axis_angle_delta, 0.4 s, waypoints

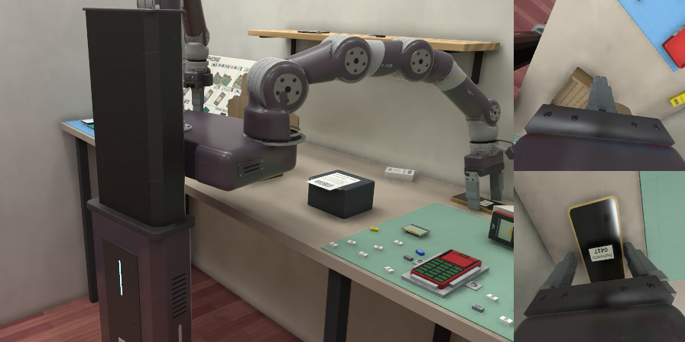R 552 -489 867, 1 -18 -98, -96 26 -6, 88. L 329 335 1011, 1 -1 -100, 94 35 0, 0. Base. Camera -730 -822 1306, 72 62 -30, 66 -75 2

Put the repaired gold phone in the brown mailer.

right position: -0.1 0.0 -0.1; rotation: -0.12 -0.99 0.05 0.3; gripper: 8.3
left position: 0.0 0.0 0.0; gripper: 0.5
base: 0.0 0.0 0.0
